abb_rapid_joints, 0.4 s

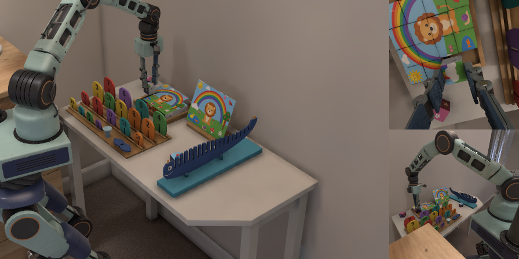R joints -43 55 -17 70 17 57 101, 545 340 96, -1 0 -100, -98 -22 1, 35. Torso joints 336. Base. Camera -292 -1671 1312, 38 74 -55, 89 -45 1
MoveAbsJ [-43.1,55.2,-17.4,70.3,17.3,57.5,100.7], vmax, fine, tool0;
g_MoveTo 34.9;
Set_torso [336.0];
Set_base [0.0,0.0,0.0];

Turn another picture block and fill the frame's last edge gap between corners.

MoveAbsJ [-42.4,57.4,-17.0,70.1,17.7,55.5,100.1], vmax, fine, tool0;
g_MoveTo 25.1;
